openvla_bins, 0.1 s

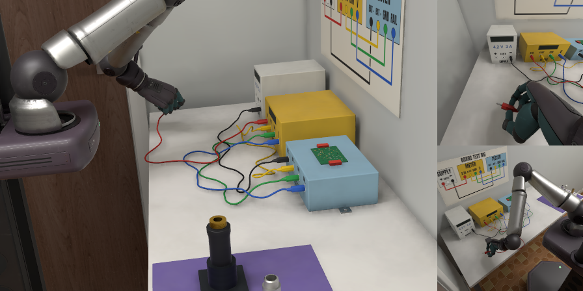R -144 -110 1734, 13 55 83, 96 13 -24, 2, tips 18 34 106, 19 58 108, 6 44 64, -9 41 57, -21 41 52. Base. Camera 608, -7 -92 -38

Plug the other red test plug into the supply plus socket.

136 120 128 132 140 134 1 128 128 128 128 128 128 128 128 128 128 128 128 128 128 128 128 128 128
